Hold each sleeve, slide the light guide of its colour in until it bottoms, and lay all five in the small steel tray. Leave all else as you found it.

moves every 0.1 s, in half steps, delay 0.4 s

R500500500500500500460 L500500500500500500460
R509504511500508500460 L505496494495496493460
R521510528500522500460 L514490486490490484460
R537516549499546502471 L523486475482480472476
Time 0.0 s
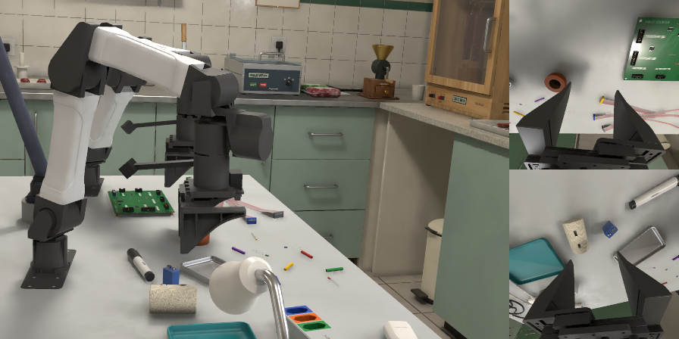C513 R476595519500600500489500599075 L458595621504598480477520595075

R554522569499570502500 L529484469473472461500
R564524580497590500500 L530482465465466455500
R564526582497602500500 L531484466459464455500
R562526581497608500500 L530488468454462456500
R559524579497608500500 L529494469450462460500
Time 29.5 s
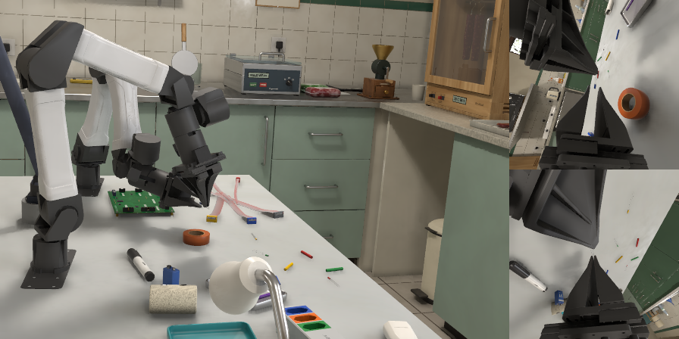C513 R483599590540591488585468543002 L479598598587516454475596485015

hold
L500500500500500500497
hold
R498500499
hold
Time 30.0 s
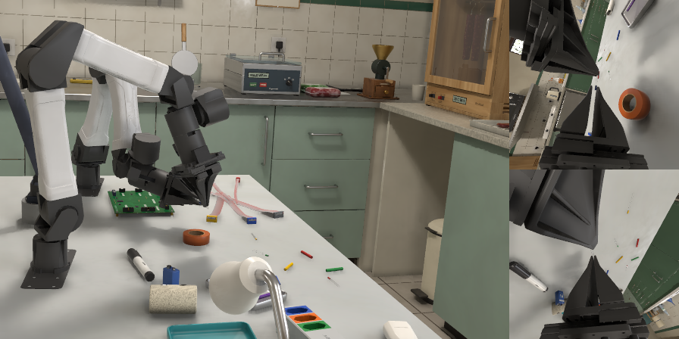C513 R483599590540591488585468542002 L479598598587515454475596485008

hold
R498500499500500500513
hold
hold
hold
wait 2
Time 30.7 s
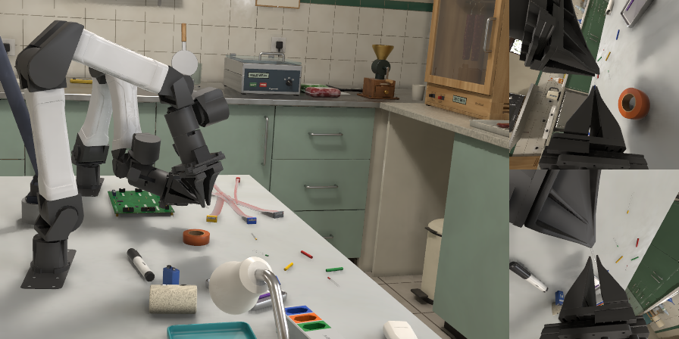C513 R483599590540591489585468542015 L479598597587516453475596485002

R510498482
R522498461499502502500
R536502442498504506500
R549508429498510512500
R558518421499516517500
R564526418498520521500
R568530419499522526500
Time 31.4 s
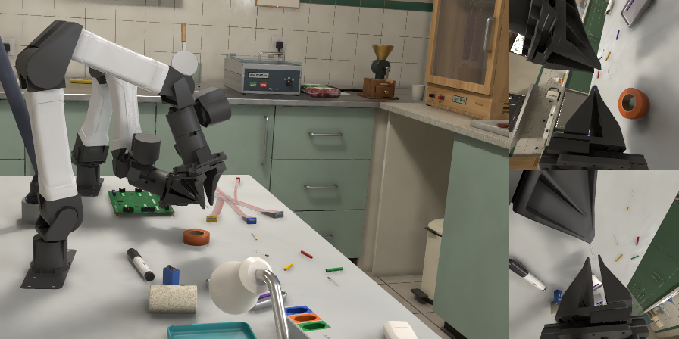C513 R485599585539591488585469542015 L479598597587516453475596485002

R570530420502524528500
R574534418505524528500
R573538420507524526500
R565540429509520521500
R553540440507516516500
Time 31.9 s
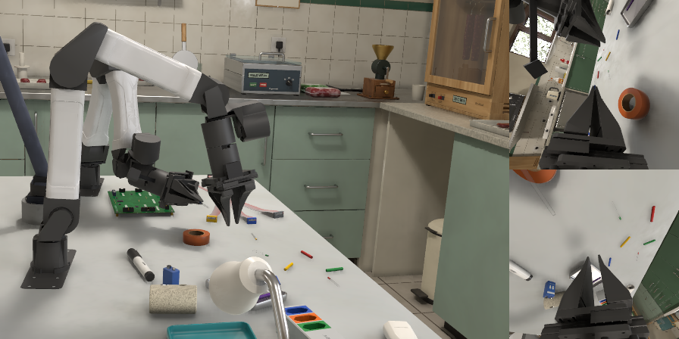C513 R500604567522596482594483529015 L479598597587516453475596485002

R537536456505510509500
R524532468503506505500
R513520482
hold
hold
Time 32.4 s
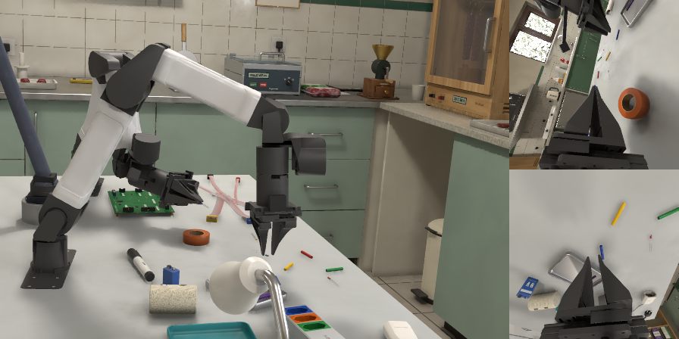C513 R514611552504599485599498513015 L479598597587516453475596485002

hold
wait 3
R502512501
R504522501502498501500
R504528501
R503526503
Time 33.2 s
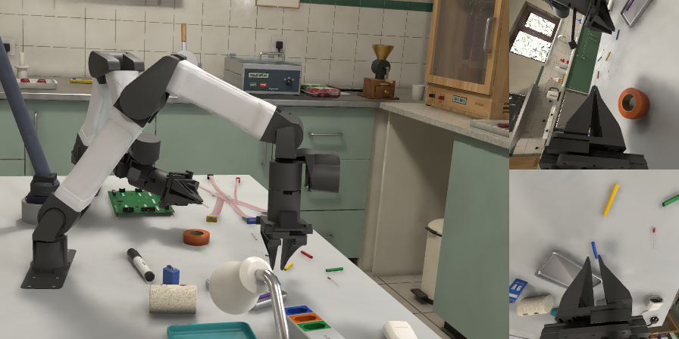C513 R517615547501599486599500510015 L479598597587516453475596485002

R500522500
R501518498
hold
R502506501
R500506500500500500497
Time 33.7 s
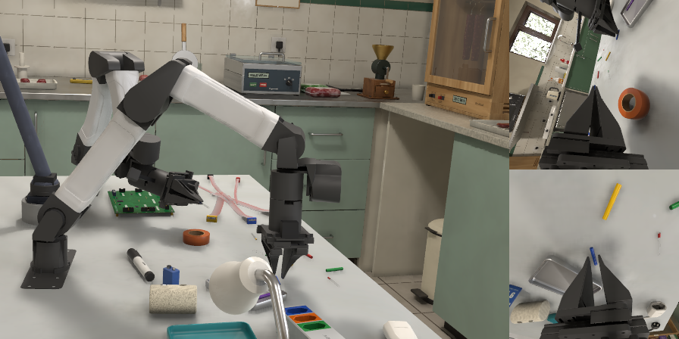C513 R518621547501599486599501511015 L479598597587516453475596485002

hold
R502506501500500500497
hold
R506506500501500498497
hold
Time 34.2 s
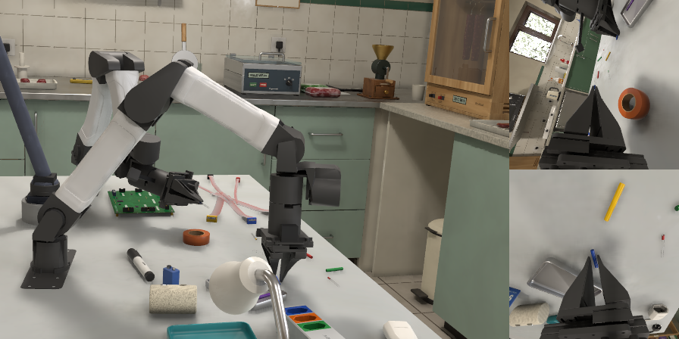C513 R518621547500599486599501511012 L479598597587516453475596485002

hold
hold
R504486501498496499500
R503466503500484500508
R499448504503456500500
R491442511503424500500
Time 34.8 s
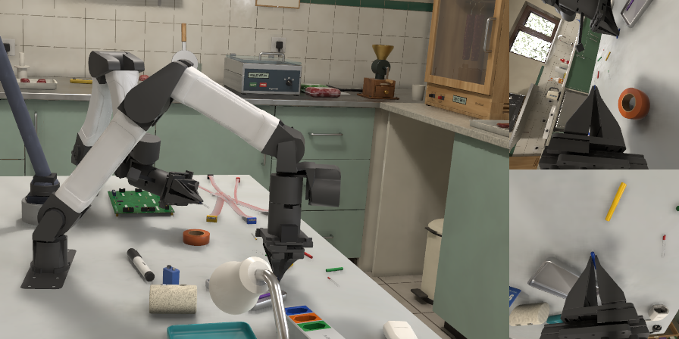C513 R517621547500599487599502511005 L479598597587516453475596485002

R482448519503402500500
R474458525500394500500
R470468530500392500500
R469476531498392499500
R469484531497390497500
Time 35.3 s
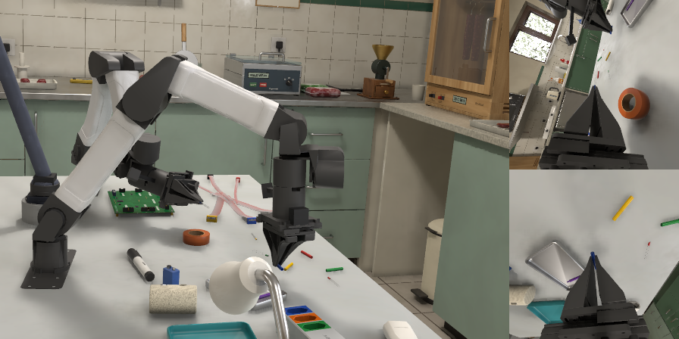C513 R517612549504599488590501544005 L479598597587516453475596485002

R467486530495388496500
R466488529495390496500
R464488530495390493500
R466488531494390492500
R466486531492390491500
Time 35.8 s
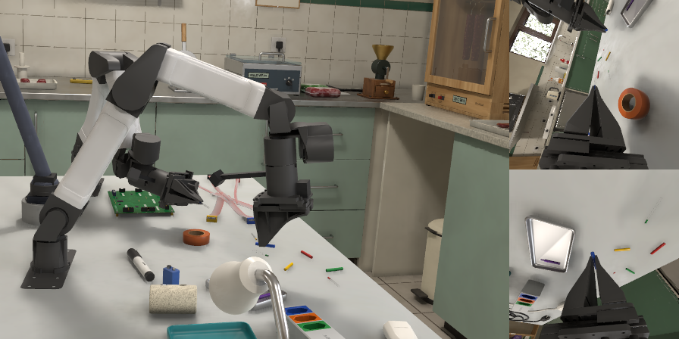C513 R509606556513599496514502599005 L479598597587516453475596485002

R466488531492390488500
R466488531490392487500
R465490533490392487500
R466490534490392484500
R466490537489394483500
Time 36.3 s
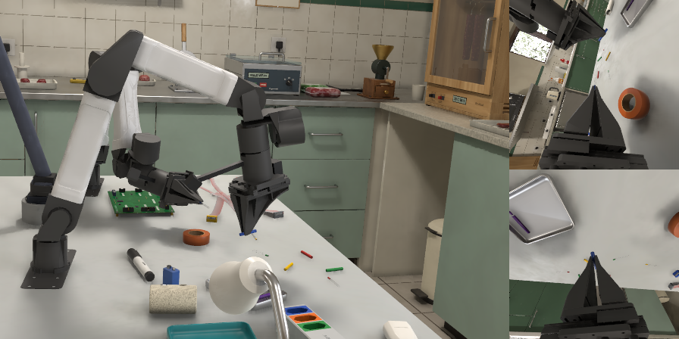C513 R501603563519598506432509572005 L479598597587516453475596485002

R467492540490398481500
R468494544491408482500
R470496545492424485500
R475496542495450491500
R479498537
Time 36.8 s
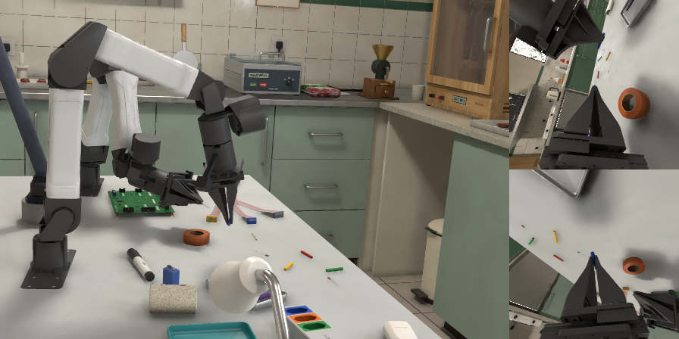C513 R493601572523596516403524494005 L479598597587516453475596485002

R488500527500492497500
hold
hold
hold
hold
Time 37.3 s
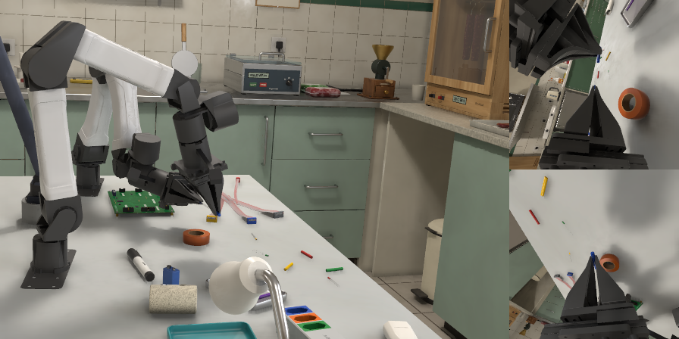C513 R487600580523595521414530459005 L479598597587516453475596485002

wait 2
R499496502
R496494505501498498500
R495496506
R495498506
R495500506500498500500
R495500509500496500500
R496500507
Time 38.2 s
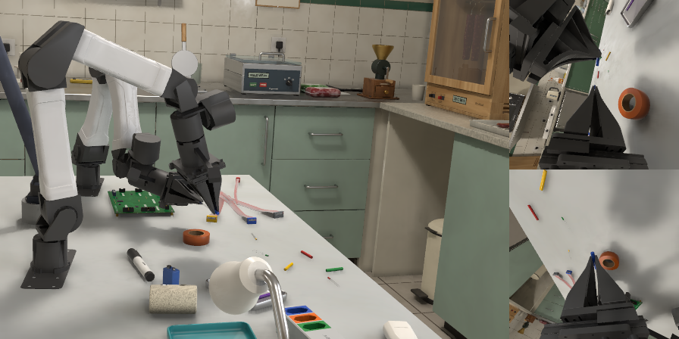C513 R487600582523595521414530458005 L479598597587516453475596485002

R496500507500496500500
hold
hold
R499502502
hold
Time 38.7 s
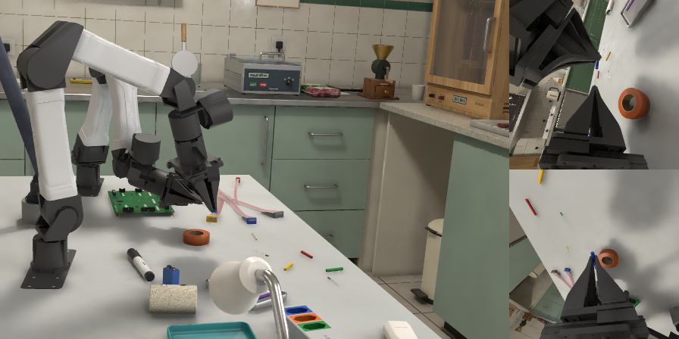C513 R486600583523595522415531456005 L479598597587516453475596485002

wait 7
L504498495
L506498492
L507498485
R499500502 L507498482
R497500503 L511498481
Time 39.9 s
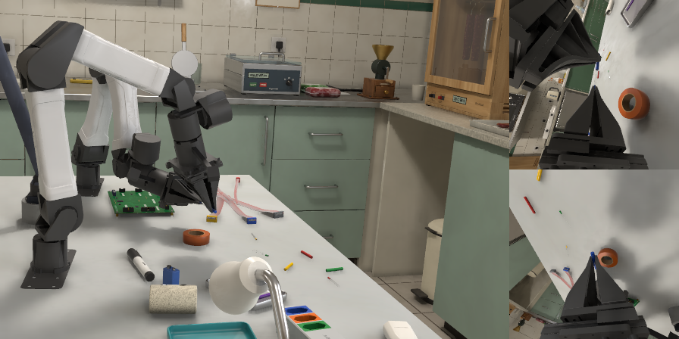C513 R485600584523595522416530456005 L479598597587516453475596485002

R496500507 L514500480
R495500509504498501500 L514500480
R490502515 L511498481
R487502518509496505500 L510498485
R486504520 L509500486
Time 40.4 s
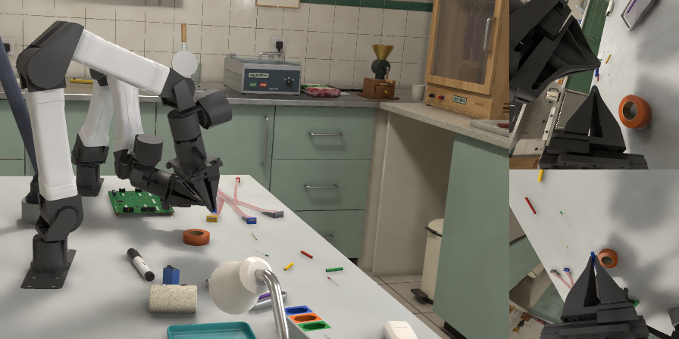C513 R486600583523595521416531456005 L481598594587516453475596485002

hold
R487504518509496508500 L505500494
R486504517
R487506512509496508500
R488504511506496508500
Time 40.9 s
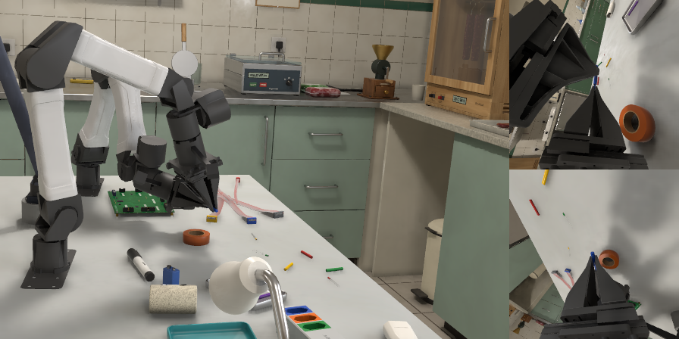C513 R486599583526595520416532456005 L483598590587515454476596485002

R489504509
hold
hold
L498502499500500500513
hold
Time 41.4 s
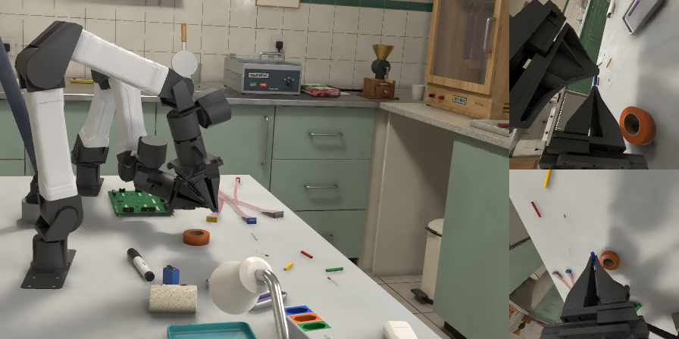C513 R486599583526595520416532456005 L484598590587515454476596485002

hold
hold
hold
hold
R503502481 L496500505
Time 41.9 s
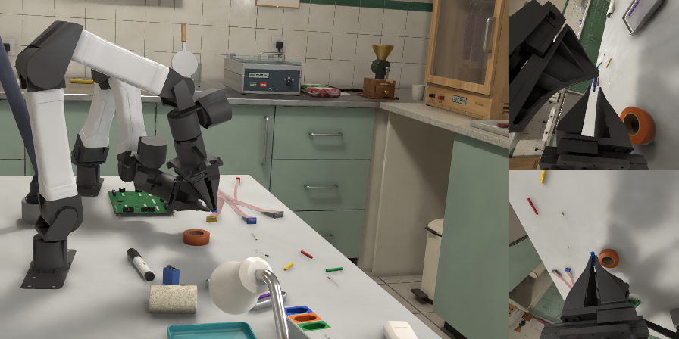C513 R486599584524595522416531456005 L484598590587515454476596485015

R514502459500502503500 L494500510
R524506437500518506500 L490500518
R531508419501538511500 L487498518
R534514403501558514500 L487498518
R532518394501572517500 L490496521
R530522390503582521500 L490496518
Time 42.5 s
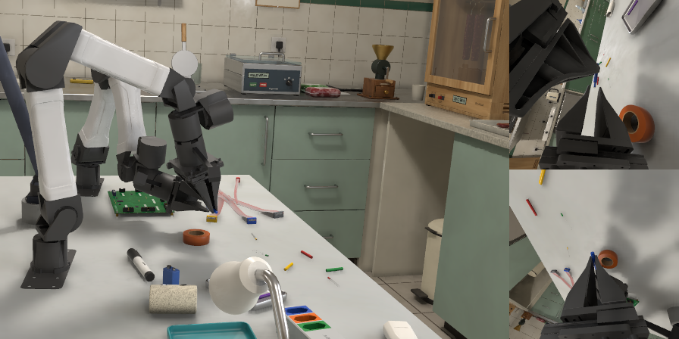C513 R487600581523595522415531457005 L483598591587515454475596485015

R532522391503586521500 L490496515
R532522391503588521500 L493498515
R532522391505586519500 L494498510
R527520397506578518500 L496498507
R523520407504570517500
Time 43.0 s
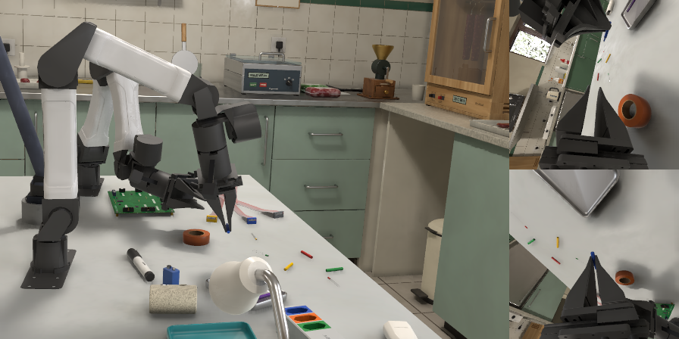C513 R494603559520597513402520500005 L481598595587515454475596485015

R518530426503556513500
R517542446502544510500
R510548469502528507500
R507548485500516503500
R502540494
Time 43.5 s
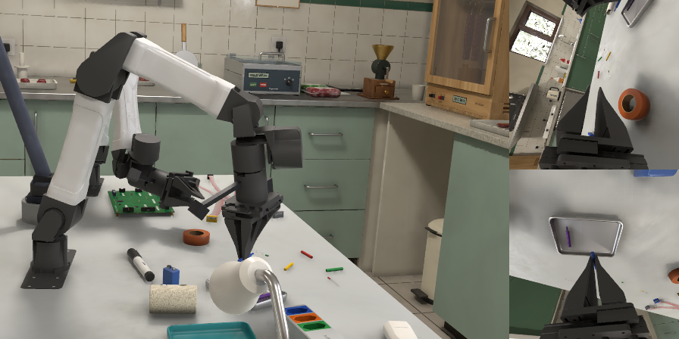C513 R502608533511599506424505565005 L479598597587515454475596485015

R501530498
R500518500
hold
hold
hold
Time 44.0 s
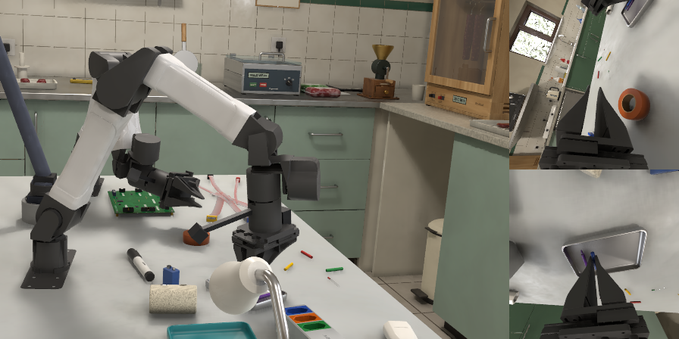C513 R504617527508600505436502577005 L479598597587515454475596485015

R500502500500500500510
R500502500500500500509
hold
hold
hold
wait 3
